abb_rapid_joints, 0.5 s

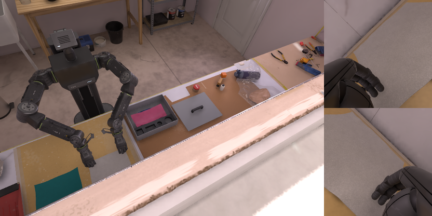R joints 105 26 -124 81 71 -44 70, 658 -126 30, 1 3 -100, 100 1 1, 28, tips 13 19 104, 18 59 105, 4 60 105, -11 60 102, -23 62 92. L joints 103 16 -122 73 75 -44 66, 666 50 30, 0 -4 -100, -100 9 -1, 29, tips 13 -18 104, 17 -60 106, 4 -59 105, -11 -60 102, -23 -62 91. Torso joints 647. Base. Camera 1183 -21 1248, -46 33 -83, 49 87 7
T_ROB_R: MoveAbsJ [105.0,26.1,-124.0,81.1,71.0,-43.6,69.8], vmax, fine, tool0;
T_ROB_R: g_MoveTo 28.1;
T_ROB_R: Set_thumb [12.6,18.9,104.2];
T_ROB_R: Set_index [17.9,59.4,105.4];
T_ROB_R: Set_middle [3.5,59.9,105.5];
T_ROB_R: Set_ring [-10.7,59.7,102.1];
T_ROB_R: Set_little [-23.1,62.0,91.9];
T_ROB_L: MoveAbsJ [102.7,15.7,-121.8,73.1,75.2,-43.6,66.4], vmax, fine, tool0;
T_ROB_L: g_MoveTo 28.7;
T_ROB_L: Set_thumb [12.8,-18.4,104.2];
T_ROB_L: Set_index [17.3,-60.1,105.6];
T_ROB_L: Set_middle [3.7,-59.4,104.7];
T_ROB_L: Set_ring [-10.7,-60.1,102.3];
T_ROB_L: Set_little [-23.3,-62.0,91.5];
Set_torso [647.3];
Set_base [0.0,0.0,0.0];

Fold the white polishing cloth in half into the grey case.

T_ROB_R: MoveAbsJ [101.9,26.8,-121.9,81.1,67.5,-44.0,70.8], vmax, fine, tool0;
T_ROB_R: g_MoveTo 28.6;
T_ROB_R: Set_thumb [12.6,19.0,104.2];
T_ROB_R: Set_index [18.0,59.4,105.4];
T_ROB_R: Set_middle [3.6,60.2,105.5];
T_ROB_R: Set_ring [-10.4,60.0,102.1];
T_ROB_R: Set_little [-23.2,62.1,91.6];
T_ROB_L: MoveAbsJ [100.9,15.4,-122.3,72.9,73.0,-42.5,68.3], vmax, fine, tool0;
T_ROB_L: g_MoveTo 28.6;
T_ROB_L: Set_thumb [12.7,-18.3,104.2];
T_ROB_L: Set_index [17.6,-60.9,105.6];
T_ROB_L: Set_middle [3.7,-59.4,104.8];
T_ROB_L: Set_ring [-11.0,-59.8,102.5];
T_ROB_L: Set_little [-23.2,-62.1,91.5];
Set_torso [646.1];
Set_base [0.0,-0.2,0.0];
